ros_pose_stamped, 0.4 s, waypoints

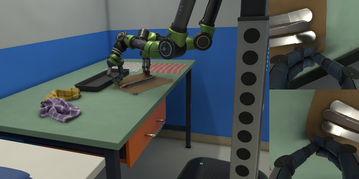R 510 -130 839, 0 1 -100, -20 98 0, 0, tips 0 0 143, 12 6 145, -12 13 145. L 573 137 839, 0 0 -100, 48 87 0, 0, tips 0 6 142, 12 -7 145, -12 -7 145. Base. Camera -250 1322 1204, 49 -82 -28, -87 -50 -5
right_pose: {position: {x: 0.5097, y: -0.1302, z: 0.8389}, orientation: {x: -0.098, y: 0.995, z: 0.003, w: 0.001}}
right_gripper: {position: 0.0000}
right_thumb: {thumb_x: 0.0000, thumb_y: 0.0003, thumb_z: 0.1434}
right_index: {index_x: 0.0115, index_y: 0.0059, index_z: 0.1455}
right_middle: {middle_x: -0.0115, middle_y: 0.0127, middle_z: 0.1455}
left_pose: {position: {x: 0.5731, y: 0.1366, z: 0.8387}, orientation: {x: -0.250, y: -0.968, z: 0.002, w: 0.001}}
left_gripper: {position: 0.0000}
left_thumb: {thumb_x: 0.0000, thumb_y: 0.0062, thumb_z: 0.1420}
left_index: {index_x: 0.0115, index_y: -0.0072, index_z: 0.1451}
left_middle: {middle_x: -0.0115, middle_y: -0.0075, middle_z: 0.1453}
base: {forward: 0.0000, left: 0.0000, turn_left: 0.000}

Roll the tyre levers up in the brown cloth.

right_pose: {position: {x: 0.5086, y: -0.1302, z: 0.8422}, orientation: {x: -0.098, y: 0.995, z: 0.002, w: 0.001}}
right_gripper: {position: 0.0004}
right_thumb: {thumb_x: 0.0000, thumb_y: 0.0107, thumb_z: 0.1379}
right_index: {index_x: 0.0115, index_y: -0.0031, index_z: 0.1416}
right_middle: {middle_x: -0.0115, middle_y: 0.0038, middle_z: 0.1423}
left_pose: {position: {x: 0.5726, y: 0.1368, z: 0.8423}, orientation: {x: -0.250, y: -0.968, z: 0.001, w: 0.002}}
left_thumb: {thumb_x: 0.0000, thumb_y: -0.0002, thumb_z: 0.1389}
left_index: {index_x: 0.0115, index_y: 0.0002, index_z: 0.1416}
left_middle: {middle_x: -0.0115, middle_y: -0.0003, middle_z: 0.1423}
base: {forward: 0.0001, left: 0.0000, turn_left: 0.000}
